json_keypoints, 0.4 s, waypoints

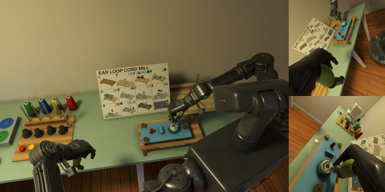R 389 -34 899, 3 8 -100, 44 89 9, 0, tips 15 36 125, 17 51 125, 7 45 63, -10 43 55, -22 42 50. L 331 432 996, -1 -1 -100, -40 92 0, 25, tips 15 -19 125, 15 -74 125, 7 -44 74, -10 -40 66, -21 -39 60. Base. Camera -144 405 1770, 63 -32 -71, -48 -88 -3
{"right": {"points": [385.0, -43.8, 1018.4, 384.4, -42.6, 898.0, 393.3, -24.8, 899.8], "thumb": [14.9, 36.3, 124.9], "index": [16.9, 50.9, 125.4], "middle": [6.7, 44.9, 62.5], "ring": [-9.9, 43.3, 55.5], "little": [-21.9, 41.9, 50.4]}, "left": {"points": [332.2, 432.7, 1116.0, 322.0, 452.6, 996.0, 340.2, 411.3, 996.1], "thumb": [15.1, -18.9, 124.5], "index": [15.2, -74.1, 125.2], "middle": [6.6, -44.0, 74.2], "ring": [-10.0, -40.5, 65.9], "little": [-21.1, -39.2, 59.8]}, "base": [0.0, 0.0, 0.000]}

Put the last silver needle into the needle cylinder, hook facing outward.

{"right": {"points": [385.1, -44.1, 1016.3, 381.9, -47.6, 895.4, 395.5, -20.4, 898.1], "thumb": [14.7, 30.2, 124.3], "index": [14.6, 65.3, 124.2], "middle": [6.7, 44.3, 69.0], "ring": [-9.9, 41.0, 61.3], "little": [-21.4, 40.1, 55.1]}, "left": {"points": [332.5, 432.7, 1116.0, 322.4, 452.4, 996.0, 340.4, 411.5, 996.1], "thumb": [15.4, -19.3, 124.2], "middle": [6.6, -44.0, 74.3], "ring": [-10.1, -40.4, 65.1], "little": [-21.6, -39.1, 59.4]}, "base": [0.0, 0.1, 0.000]}
